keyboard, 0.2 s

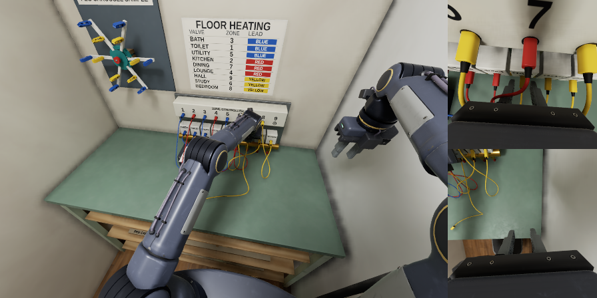R 351 353 356, 1 99 16, 99 0 -12, 32. L 128 577 688, 9 86 50, 98 0 -17, 32. Base. Camera 709, 0 69 73, 100 0 0

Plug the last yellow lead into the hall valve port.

R> a38 f22 w10 i2 q10 L> a3 r34 s20
